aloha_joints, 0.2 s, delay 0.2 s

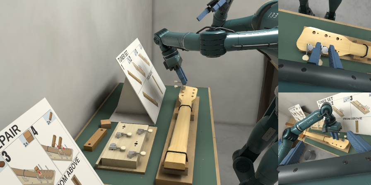R joints 68 40 -26 140 -102 88 65, 366 -75 395, 56 66 -50, 51 -75 -43, 110. L joints 86 16 -93 69 -70 103 -127, 448 70 125, -47 2 -88, 4 100 0, 21. Torso joints 441. Base. Camera 418 1306 533, 17 -92 -35, -98 -18 -1
[1.504, 0.277, -1.621, 1.210, -1.219, 1.793, -2.216, 0.19, 1.194, 0.693, -0.446, 2.446, -1.787, 1.543, 1.143, 1.00, 0.441, 0.000, 0.000, 0.000]

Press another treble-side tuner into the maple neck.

[1.467, 0.272, -1.637, 1.195, -1.247, 1.760, -2.235, 0.11, 1.194, 0.693, -0.446, 2.446, -1.788, 1.543, 1.143, 1.00, 0.441, 0.000, 0.000, 0.000]
